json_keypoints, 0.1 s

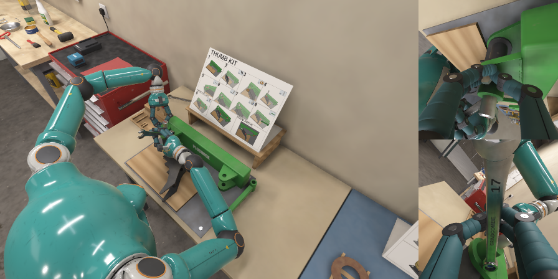R 391 213 180, -1 100 -1, 58 1 81, 0, tips 0 2 141, 12 2 146, -12 3 145. L 473 272 125, -33 -43 -84, 92 -36 -18, 0, tips 0 10 144, 12 4 141, -12 -16 146. Base. Camera 60 -404 900, 48 44 -75, 68 -73 0
{"right": {"points": [392.1, 93.0, 180.7, 385.6, 212.9, 171.6, 397.3, 213.1, 187.8], "thumb": [0.0, 2.5, 141.3], "index": [11.5, 2.4, 146.0], "middle": [-11.5, 3.1, 144.8]}, "left": {"points": [513.3, 323.6, 225.7, 482.4, 268.8, 123.0, 464.1, 276.0, 126.7], "thumb": [0.0, 10.3, 144.5], "index": [11.5, 4.3, 140.8], "middle": [-11.5, -15.6, 146.2]}, "base": [0.0, 0.0, 0.000]}

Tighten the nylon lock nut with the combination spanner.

{"right": {"points": [412.5, 93.0, 199.0, 403.8, 213.0, 192.4, 419.6, 213.1, 204.7], "thumb": [0.0, 21.3, 127.6], "index": [11.5, -15.2, 136.8], "middle": [-11.5, -12.1, 136.4]}, "left": {"points": [501.2, 324.4, 230.0, 481.2, 269.6, 124.6, 462.6, 276.8, 126.3], "thumb": [0.0, -13.0, 130.8], "index": [11.5, 11.4, 136.4], "middle": [-11.5, 7.4, 136.2]}, "base": [0.0, 0.1, 0.000]}
